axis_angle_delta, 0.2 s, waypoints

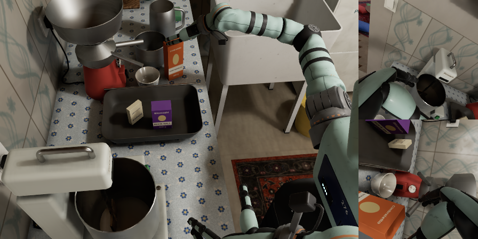R 439 -669 222, 30 -68 -67, 91 41 0, 81, tips 13 -11 103, 17 89 104, 4 89 105. L 443 84 463, 20 -89 -40, -85 -37 39, 81, tips 13 10 103, 18 -89 104, 3 -89 105. Camera 525 281 950, -6 -62 -79, -100 9 0

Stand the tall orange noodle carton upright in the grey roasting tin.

right position: 0.7 -1.4 -2.3; thumb: 0.0 -0.1 0.0; index: 0.0 0.0 0.0; middle: 0.0 0.0 0.0
left position: 0.0 0.0 0.0; rotation: 0.86 -0.47 -0.19 0.1
